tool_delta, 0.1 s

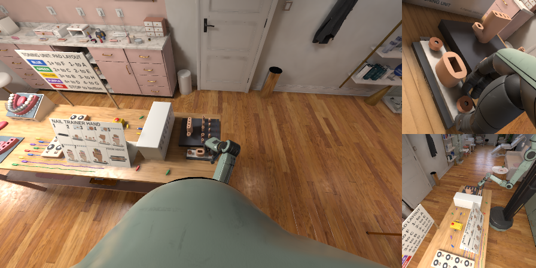R 63 833 432, 0 100 0, -52 0 85, 40, tips 19 26 148, 31 85 150, 8 86 150, -14 48 79. Base. Head -6 55. Camera 1722, 0 82 57, 100 0 0

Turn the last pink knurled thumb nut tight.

R500499500500500500499t500500500i500500500m500498500r500500500 B500500500 E499500
